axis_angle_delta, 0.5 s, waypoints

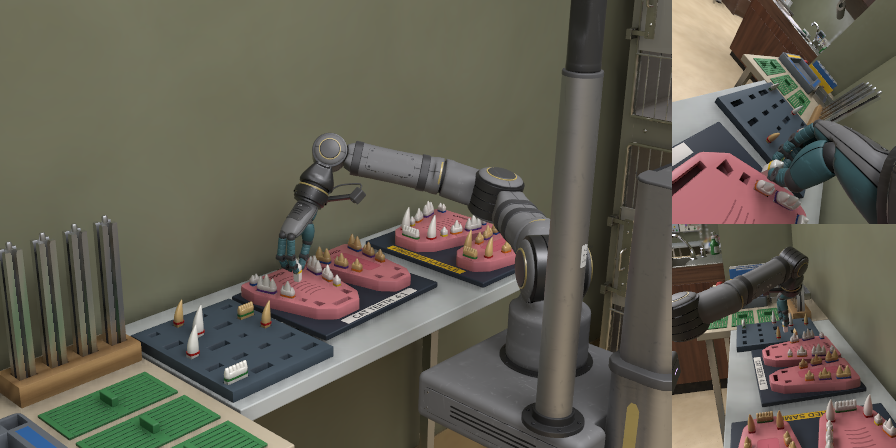R 511 137 905, 0 0 -100, -9 100 0, 6, tips 13 29 104, 18 48 105, 3 47 105. Base. Camera -744 1271 1605, 67 -66 -34, -70 -71 0

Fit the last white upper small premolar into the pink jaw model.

position: -0.7 -0.9 -3.1; rotation: 0.00 0.02 1.00 7.7; gripper: 0.0; thumb: 0.1 0.5 -0.1; index: 0.0 -0.5 -0.2; middle: 0.0 -0.1 -0.1
base: 0.0 0.0 0.0
